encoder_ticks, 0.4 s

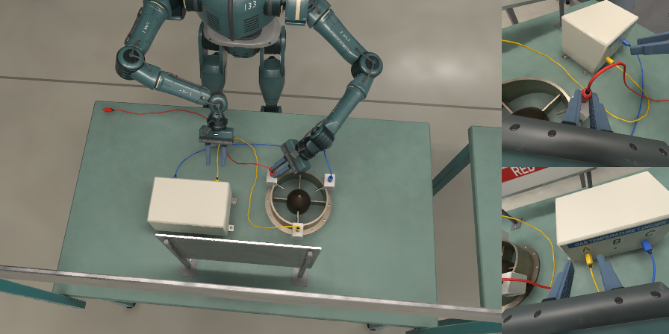R joints 96 16 -111 99 42 -71 -79, 570 -20 143, 75 0 -67, -2 -100 -1, 40. L joints 62 52 -65 86 -75 48 138, 585 183 135, 39 -68 -62, -87 -50 1, 14. Torso joints 441. Base. Camera 1149 202 1691, -35 -6 -94, -10 99 -3
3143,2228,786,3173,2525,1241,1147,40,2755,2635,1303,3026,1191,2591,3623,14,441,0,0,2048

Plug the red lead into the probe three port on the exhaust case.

3143,2227,786,3171,2525,1242,1146,40,2741,2630,1302,3016,1194,2581,3608,0,441,0,0,2048
